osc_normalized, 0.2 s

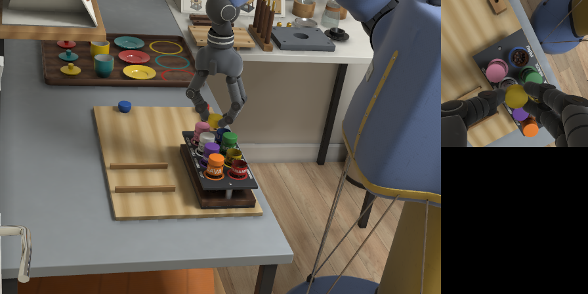R 566 161 167, -6 2 -100, -93 36 7, 24, tips 0 -24 176, 15 23 177, -15 23 178. Base. Camera 727 1701 960, -10 -86 -49, -99 4 13

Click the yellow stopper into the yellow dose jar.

[-0.163, 0.165, -0.037, 0.000, 0.000, 0.000, 0.87, 0.000, 0.000, 0.000, 0.000, 0.000, 0.000, 0.000, 0.000, 0.000, 0.000, 0.000, 0.000]
